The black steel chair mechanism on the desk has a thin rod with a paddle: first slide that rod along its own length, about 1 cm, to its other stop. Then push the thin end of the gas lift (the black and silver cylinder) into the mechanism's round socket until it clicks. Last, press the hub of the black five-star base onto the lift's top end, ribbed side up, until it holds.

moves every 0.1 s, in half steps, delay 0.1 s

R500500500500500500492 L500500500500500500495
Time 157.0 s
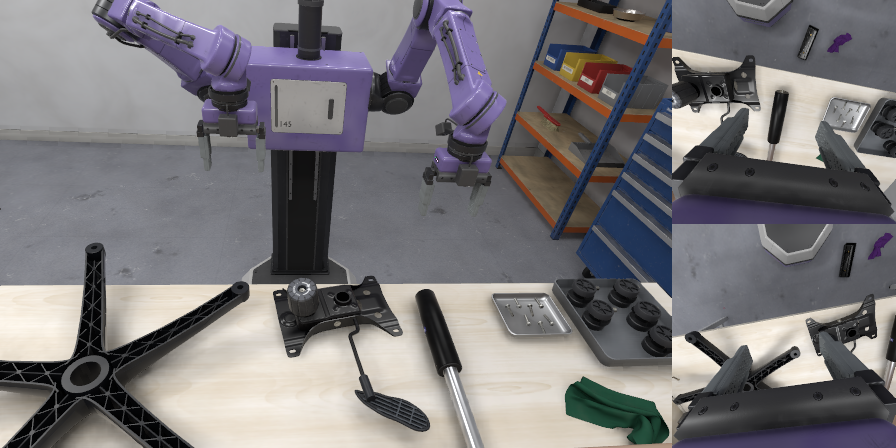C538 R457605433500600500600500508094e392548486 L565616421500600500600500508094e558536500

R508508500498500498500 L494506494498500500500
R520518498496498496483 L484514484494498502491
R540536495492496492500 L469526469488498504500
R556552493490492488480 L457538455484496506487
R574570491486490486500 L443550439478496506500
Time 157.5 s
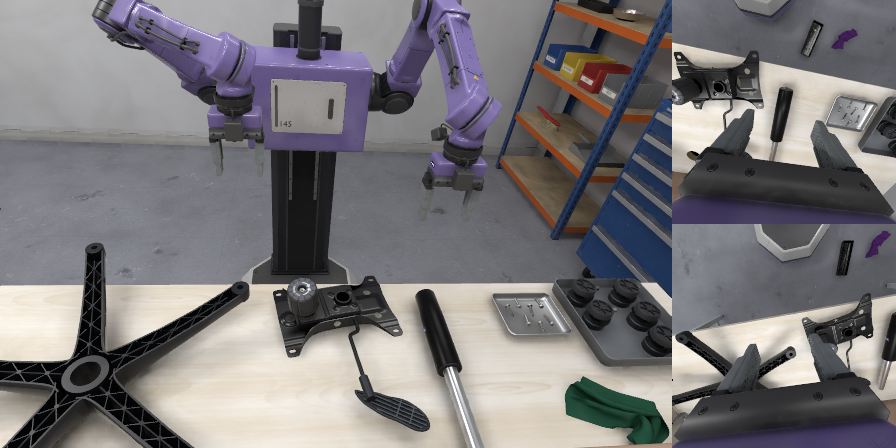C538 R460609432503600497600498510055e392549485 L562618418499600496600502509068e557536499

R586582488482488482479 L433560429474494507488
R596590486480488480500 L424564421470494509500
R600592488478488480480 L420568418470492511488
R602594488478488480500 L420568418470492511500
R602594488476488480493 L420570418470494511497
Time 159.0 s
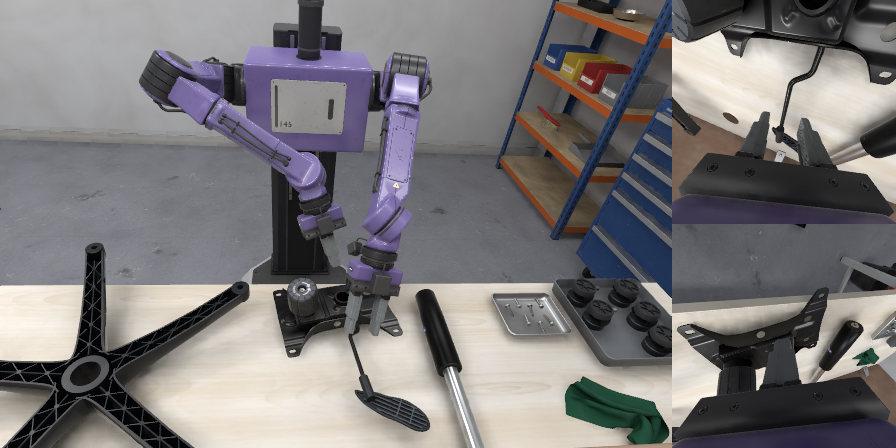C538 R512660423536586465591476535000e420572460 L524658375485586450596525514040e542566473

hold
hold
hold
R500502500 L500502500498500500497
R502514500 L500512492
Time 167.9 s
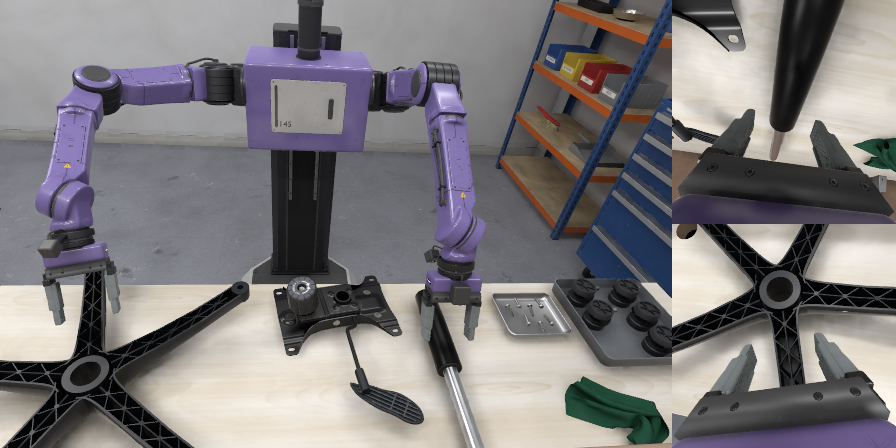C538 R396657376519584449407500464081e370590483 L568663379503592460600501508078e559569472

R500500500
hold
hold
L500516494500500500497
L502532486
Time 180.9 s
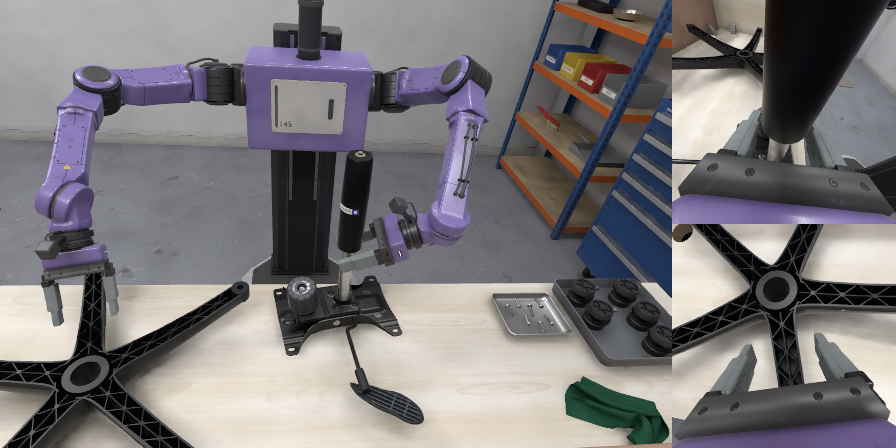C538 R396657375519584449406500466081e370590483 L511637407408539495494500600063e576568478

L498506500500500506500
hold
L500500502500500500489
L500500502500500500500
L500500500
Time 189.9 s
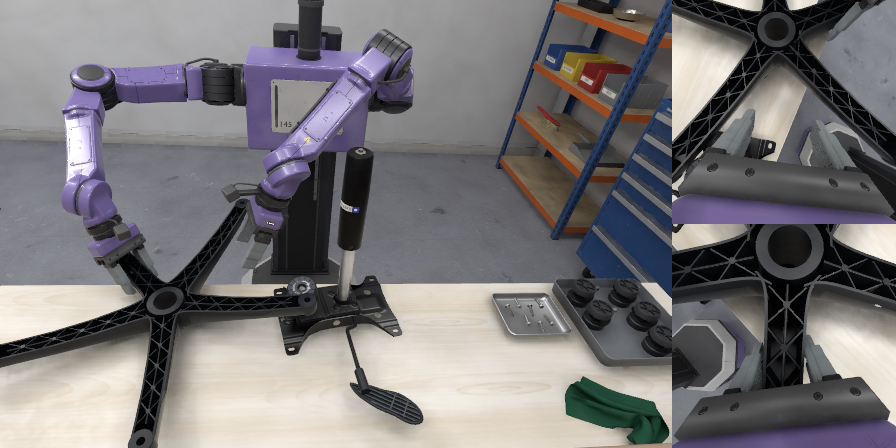C538 R404673412540589477450501413050e359595500 L462648416460591487470500595078e531558480

R472502491500530502490 L488506498496500514500
R466502491502528502460 L490504498496500510500
R458502489502524502460 L492504498496500508500
R444500489502516502490
R432500489500508500490
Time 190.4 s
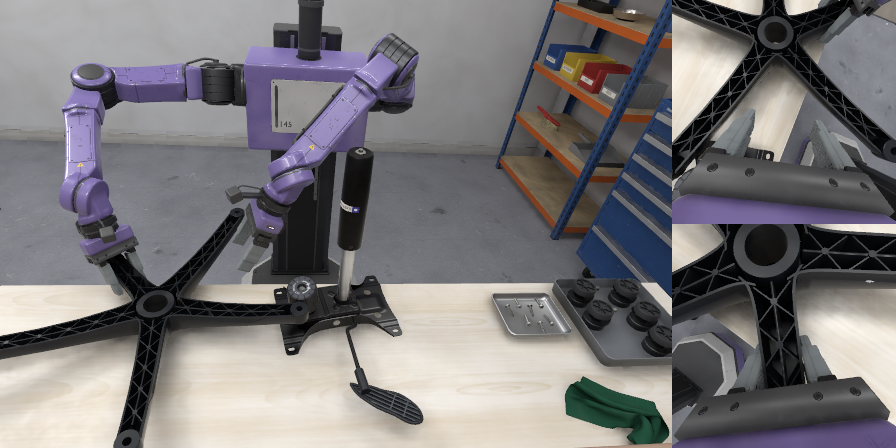C538 R398673411534589471435500424045e358595503 L459649415452587485470500595078e535560478

R426500493500500500490
R424500500500496500500
R428498507500492502500
R438498515500488502500
R458498521500480500500
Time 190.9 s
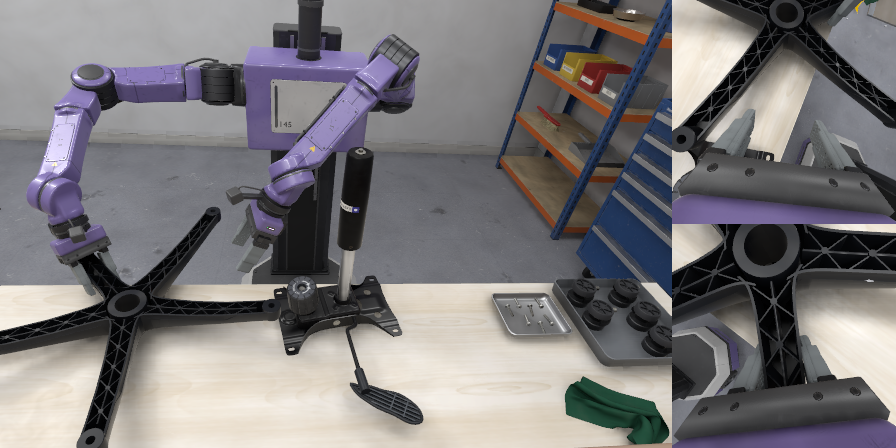C538 R383673410535589472438500422045e358596504 L459649415452586484470500595078e535560478

R480498522502476500500
R506498522502472500500
R532496517502468500500
R554496511502466500500
R568496501502468500500
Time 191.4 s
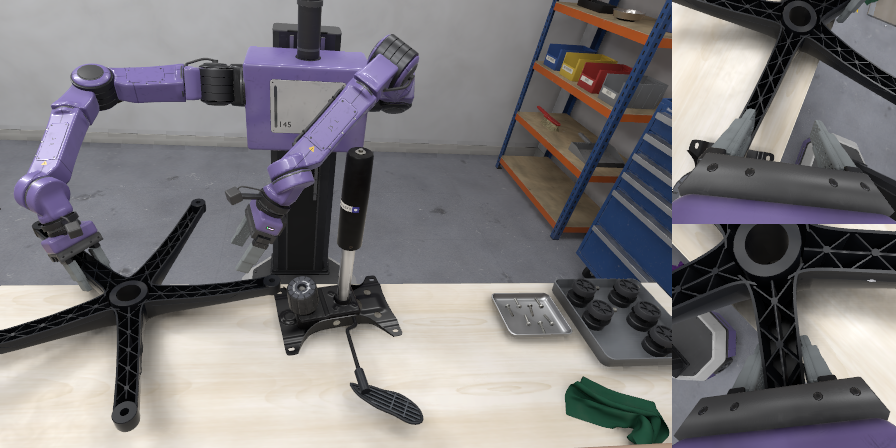C538 R381673414538590478452500413045e357596505 L459649415452586485470500595078e535560478

R572498495500472498500
R570498489500478498500
R562496489500482498500
R546494489500488500500 L500498502
R530496493
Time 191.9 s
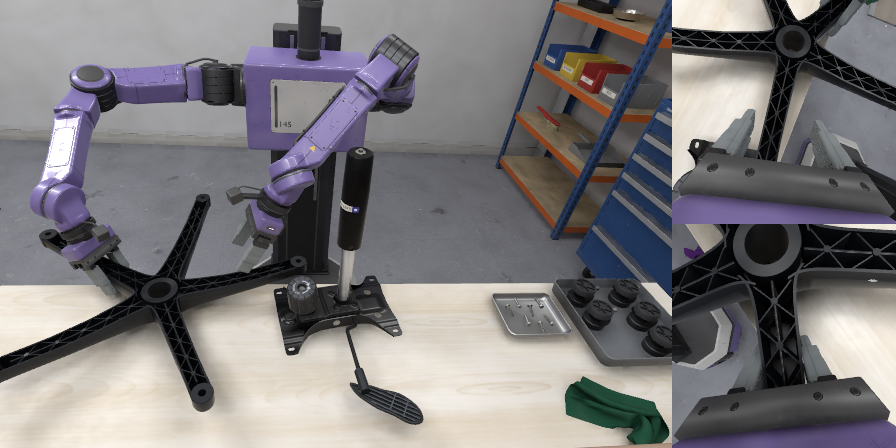C538 R394673412541590486466500406045e360595498 L459649415452586484470500595078e535560478

L500498502
hold
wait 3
L500500500
L500502498
hold
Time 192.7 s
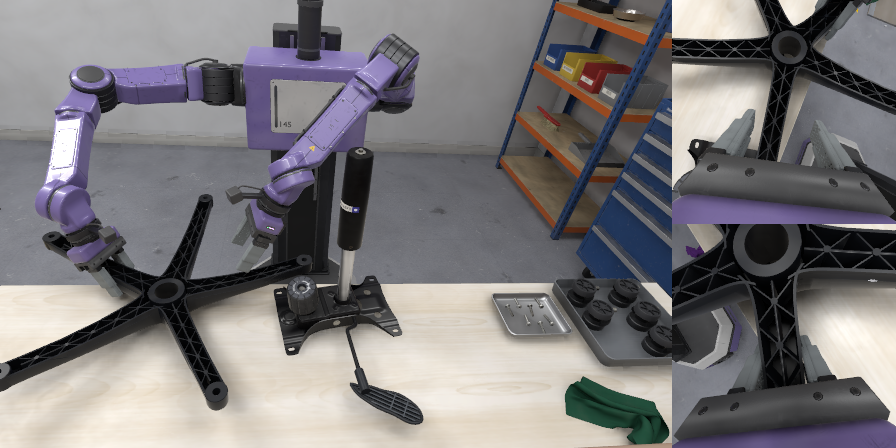C538 R396673411541590486468500405045e361594496 L459649415452586484470500595078e535560478

hold
hold
L502514498
L504530494500502500500
L506554490500504498500
R502496502500498498500 L506570486500506498496
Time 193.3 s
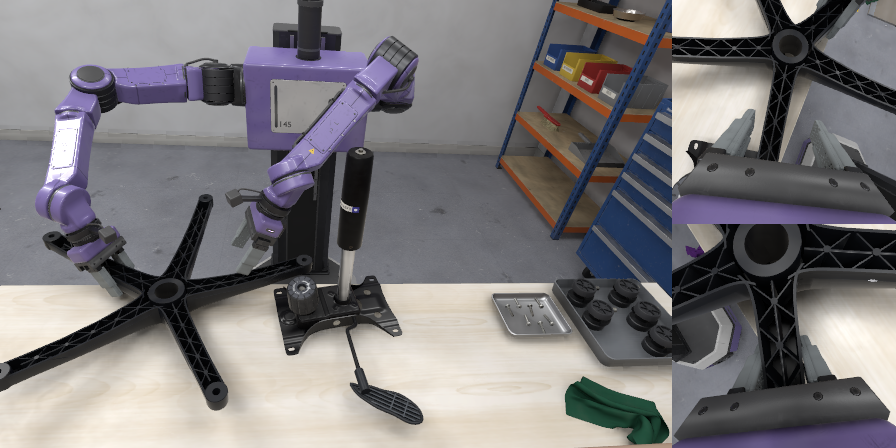C538 R396673411541590486468500405045e361594496 L459651414452586485470500595078e535562477

L502576486
L494574490500504500495
L490560494
L490544496
L494524498
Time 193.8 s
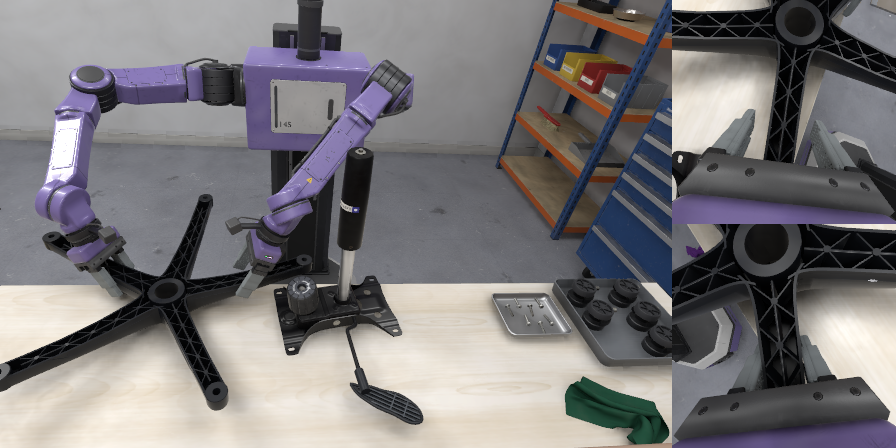C538 R396673411541590486468500405045e361594497 L459666412452587487473500596073e532573472

L498510500
hold
hold
hold
L500498500500500500460
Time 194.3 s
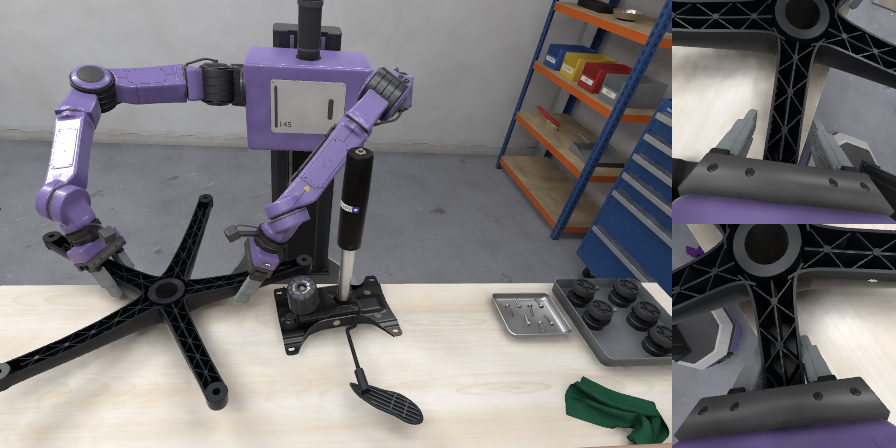C538 R396673411541590486468500405045e361594497 L458669411452587486473500596073e531576472

L500498500500500500460
L500498502500500500460
L500500502500500500490
L500500502500500500490
L500500502500500500490
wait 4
R502480502 L500484502
R502462502 L500464502
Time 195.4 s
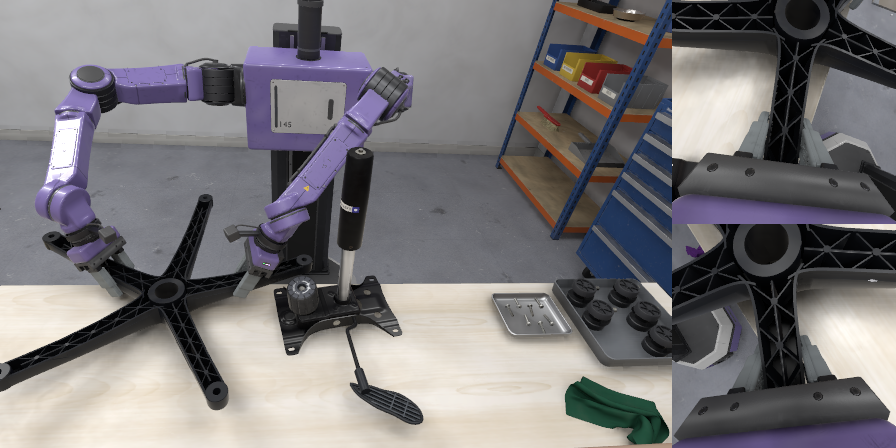C538 R396673411541590486468500405045e361594497 L458669411452587486473500596041e531576472

R504436502 L502438502
R508412504 L508414504
R520390510 L518394512496500500500e528428523
R530370515496498498500 L530378517
R540360519 L540368521498498500500
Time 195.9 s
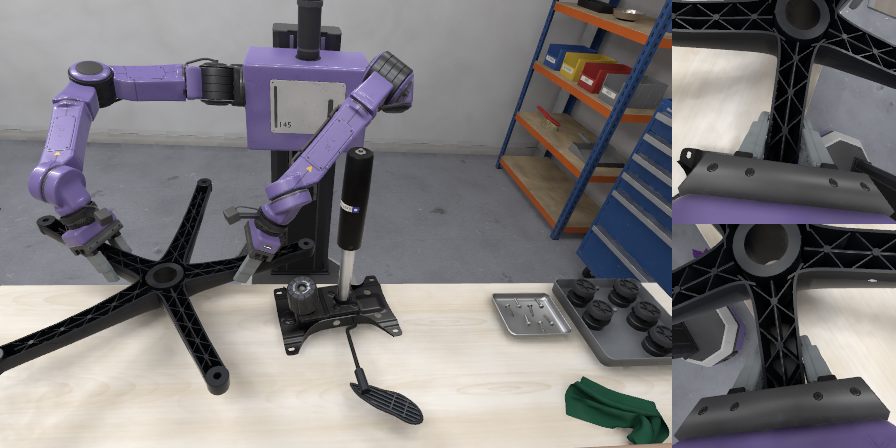C538 R397660412541590487469501405045e360592499 L459656413452587487472499596041e533568474

R546356521496496498500 L547364525498498500500
R552356521e496488512 L551362525
R554358519498496498500 L553362525498496500500
R558358519498496496500 L556362523
R560360517498494496500 L561366525498496498500
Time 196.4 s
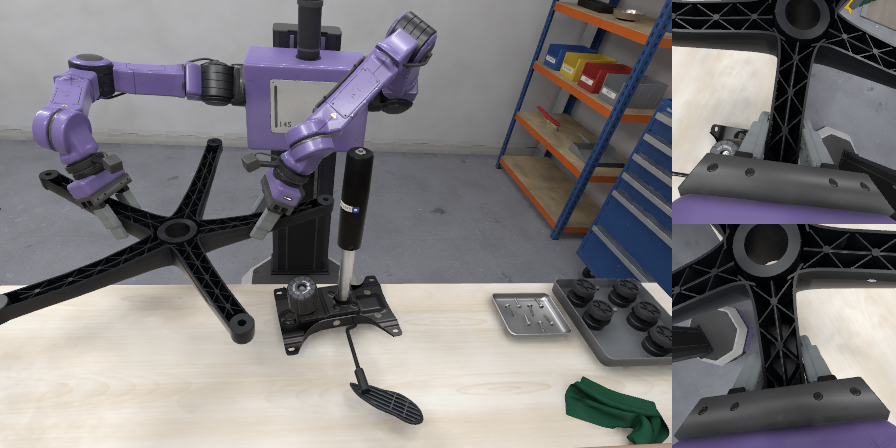C538 R407633416541590488470501405045e359589503 L469629417452587487471498596041e543550484

R566362517 L564366523496496498500e555440565
R568364517496494498500 L568368523496496498500
R574368515 L572372521496496498500
R578372512498494498500 L576374520496496498500
R584376508498494498500 L582378518496494498500
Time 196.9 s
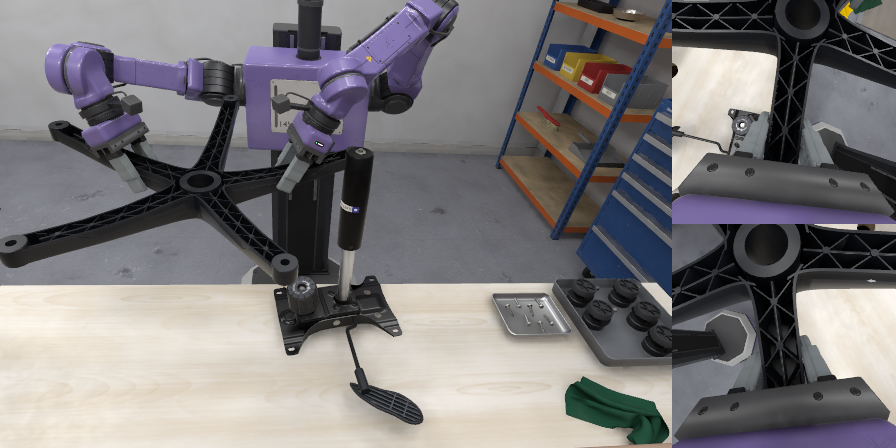C538 R420606418542590489473501404045e362580499 L482603422452586485468498595041e555538496

R588380506498492498500 L586382518
R594384504 L592386516496494498500
R598390502498492498500 L598392514496494498500e549488549
R606398500498492498500 L604400512496494498500e549492543
R612406496496492498500 L610406508496494496500e547496539
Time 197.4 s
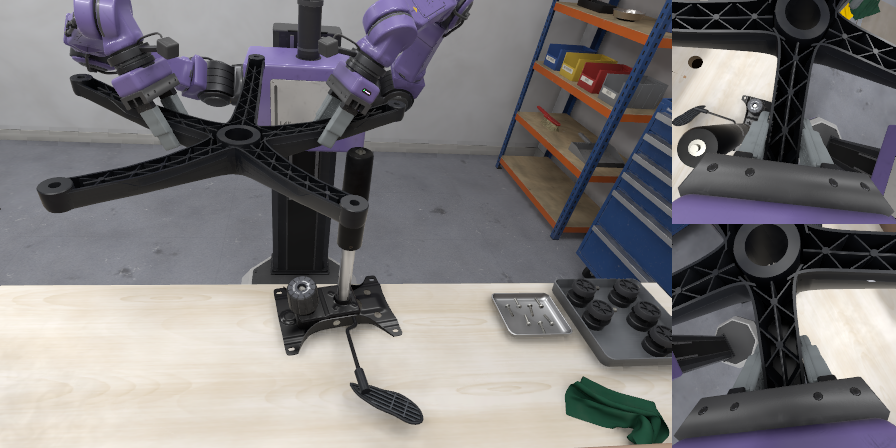C538 R439583419543590491477501403045e372567490 L500580425452586484464498593041e565533507

R618414492496492498500 L616416506496494496500e545500535
R622424488498490500500 L620424504496492496500e543504531
R628434483498490500500 L624436502496492498500
R632446481498490500500 L628446497496492498500
R630458477498490500500 L628456495496492496500
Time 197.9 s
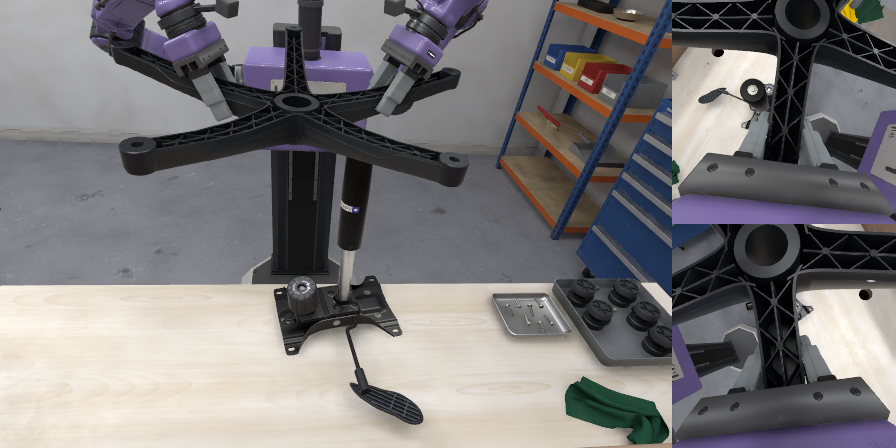C538 R464568416543590493482501402045e391555481 L525565425453586481459498591041e575534514

R622470478498490500500 L620468494496492496500
R604486480498490500500 L602484494496492496500
R582500484496492498500 L580498494
R550514491 L550512497496496496500
R524522498 L522520500e518508508
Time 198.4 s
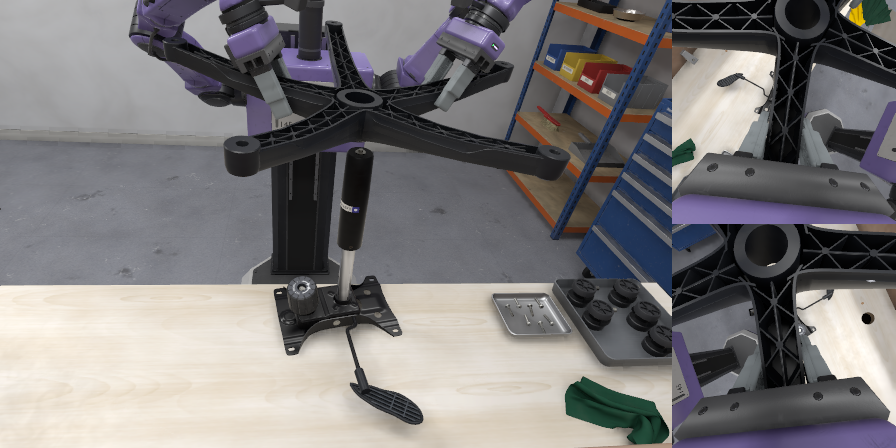C538 R487564411544590495487501401045e413551473 L547561424454586479455498589041e582536516

R504518502 L504518502
hold
R496500504
L498496502
hold
